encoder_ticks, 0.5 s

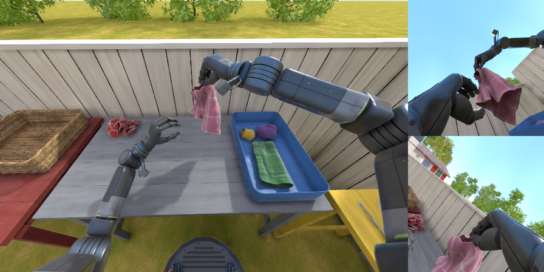R joints 96 38 -79 105 43 -37 53, 574 4 1175, 52 42 -74, 58 47 67, 0, tips 15 43 124, 21 50 126, 4 49 125, -12 47 122, -27 49 110. L joints 16 18 -6 91 137 -49 -98, 516 114 997, 54 -83 -14, -8 12 -99, 34, tips 15 -22 124, 21 -71 125, 4 -71 125, -12 -72 122, -28 -74 109. Torso joints 290. Base. Head 0 43. Camera 96 0 1383, 70 0 -71, 0 -100 0
3136,2475,1147,3244,2534,1628,2652,0,15,43,124,21,50,126,4,49,125,-12,47,122,-27,49,110,2235,2255,1975,3086,3606,1487,937,34,15,-22,124,21,-71,125,4,-71,125,-12,-72,122,-28,-74,109,290,0,0,2048,2048,2537

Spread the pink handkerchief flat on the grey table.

3210,2483,1112,3194,2729,1705,2508,0,20,77,105,19,29,115,5,39,119,-12,47,122,-27,50,110,2261,2150,2001,3006,3694,1368,849,34,15,-22,125,21,-71,125,4,-71,125,-12,-72,122,-28,-74,109,290,0,0,2048,2048,2537
